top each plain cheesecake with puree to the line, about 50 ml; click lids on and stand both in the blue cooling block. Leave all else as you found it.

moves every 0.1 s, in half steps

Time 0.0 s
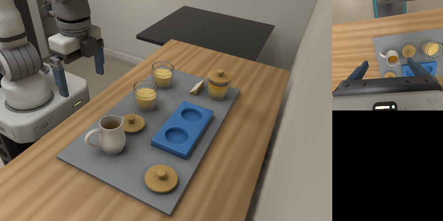C539 R454593384500600500550500586110e386511444

R500500500500500500493
R498504499505508498500
R497512496513522498485
R497520494522538496500
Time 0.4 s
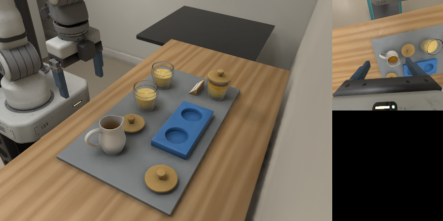C539 R454594384501600506559494580095e387511443

R498526492531552494489
R497530489536560492500
R497532489540564494493
R499532488541564495500
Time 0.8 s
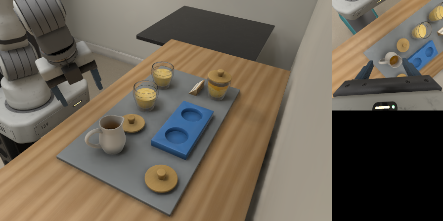C539 R453600382512596526584476549081e392512436

R500532487543564496493
R499530486543562496500
R500528487545562497493
R500528487547560498500
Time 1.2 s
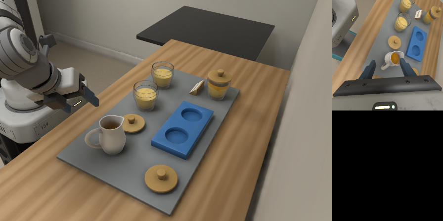C539 R453607379535581547593466490067e395514426

R501528485548558499493
R500526484548558499500
R500526484548558499494
R501524482551556498500
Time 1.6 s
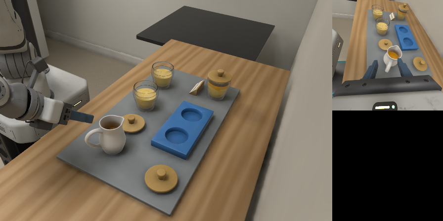C539 R453613376558562553578478441054e396517415

R501524480551552498500
R501522482546544500500
R499516486535534498500
R500510491522522498500
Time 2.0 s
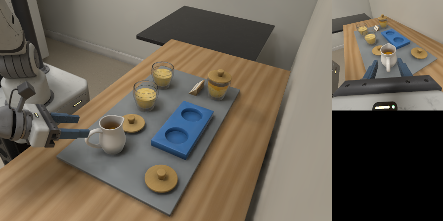C539 R453617372574545550556498417054e395521404

R500504496
R500500500502502501500
hold
hold
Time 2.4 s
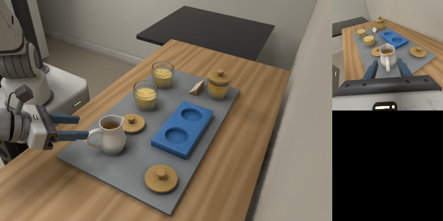C539 R453617372575544549554500416054e395521403

R503506504502500496500
R508514507504502493500
R515524510507502488500
R521530516509502484500
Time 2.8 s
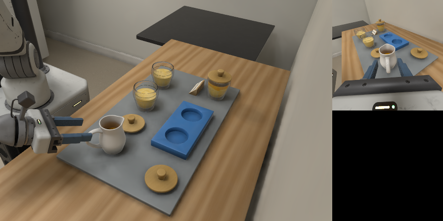C539 R455621374579537550553500415054e396523400

R525536518511502483500
R526538519511502483500
R525534518509502487500
R520526513504502493500
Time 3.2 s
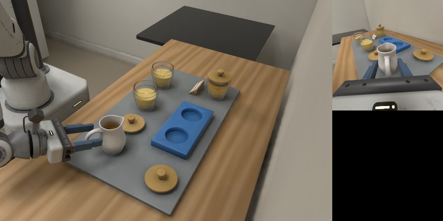C539 R461628377583525551552500415054e400530390

R511514508
R504504505501500498500
hold
R500500500500500500460
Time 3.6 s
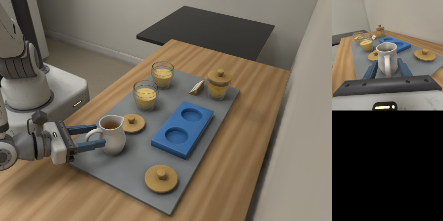C539 R462630378583524550552500415054e402531388

R498500499500500500460
R498500499500500500460
R500500500500500500460
R500500500500500500460
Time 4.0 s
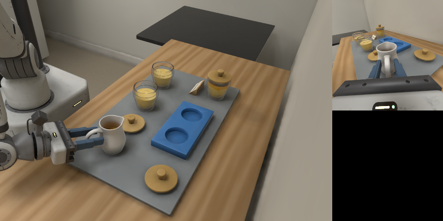C539 R462630378583524550552500415030e402531388

R500500500500500500465
hold
hold
hold
hold
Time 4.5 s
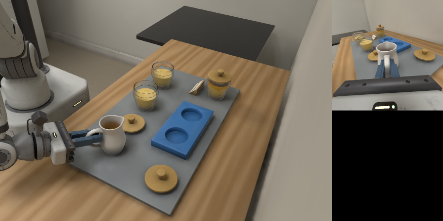C539 R462630378583524550552500415012e402531388

R500476504498500504500
R501452510496498507500
R506424526493496510500
R513412539492496511500
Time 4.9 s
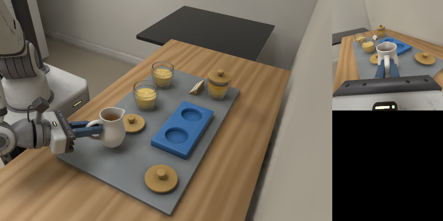C539 R462621380581530551553500415012e400524399

R519412562488496514500
R523426580487496516500
R528442595487494516500
R532456601489494517500
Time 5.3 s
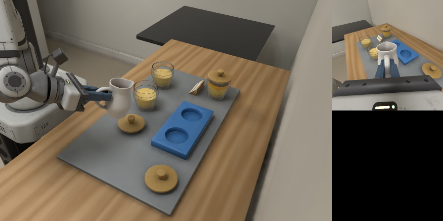C539 R468606396574545550556499417012e394513426

R533468607488494518500
R534474609488494518500
R533482611489494517500
R534488609487494516500
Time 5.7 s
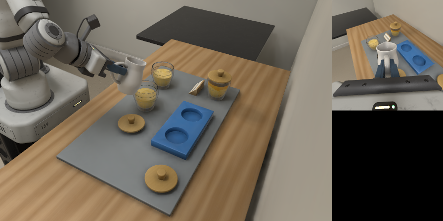C539 R475600419565560547560499420012e384511446

R534492609487494516500
R534496609488494518500
R533498607488496518500
R532502597487496520500
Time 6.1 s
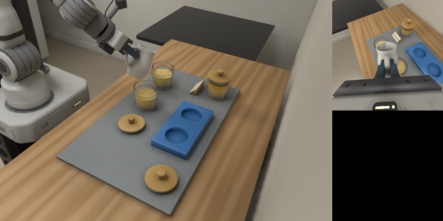C539 R483600442554572543563499422012e376511449

R525504575483496523500
R519506549480496525500
R514506525479498527500
R512506511477500526500
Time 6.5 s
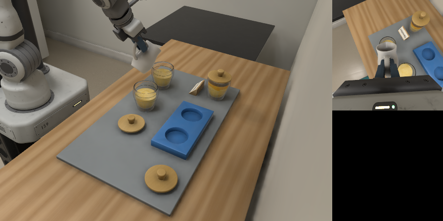C539 R487601454538587532564500424012e380511446

R509504505480502524500
R507502504486502517500
R504500502493500510500
hold
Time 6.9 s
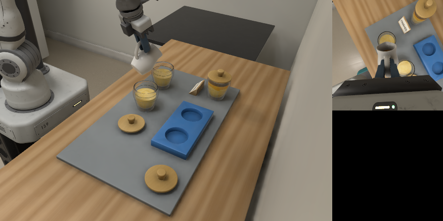C539 R489602455526594522564500423012e387511446

hold
hold
hold
hold
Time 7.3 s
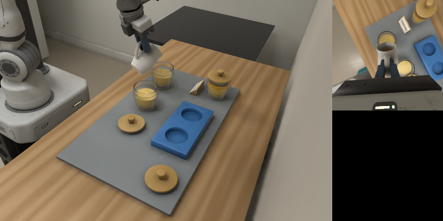C539 R489603455526594522564500423012e387511446

hold
hold
hold
hold
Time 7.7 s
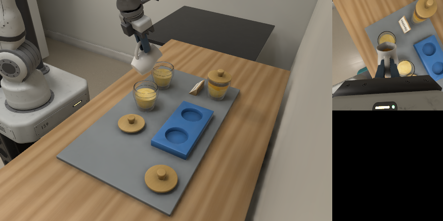C539 R489602455526594522564500423012e387511446

hold
hold
hold
R506502506495500504500
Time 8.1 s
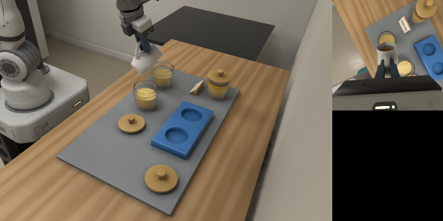C539 R489602455526594522564500423012e387511446

R512508511490500510500
R521514516484500517500
R525514518482500520500
R521508516482500520500
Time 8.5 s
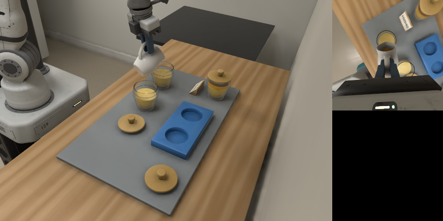C539 R493605458515598512564500423012e397512447

R517500514485500519500
R510492510487500516500
R507490508489500512500
R504492505493500510500
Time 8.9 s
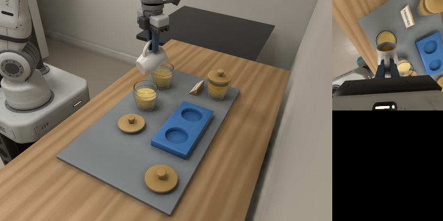C539 R495605460503600502564500423012e406514449

R505492503493500508500
R504496502
hold
hold
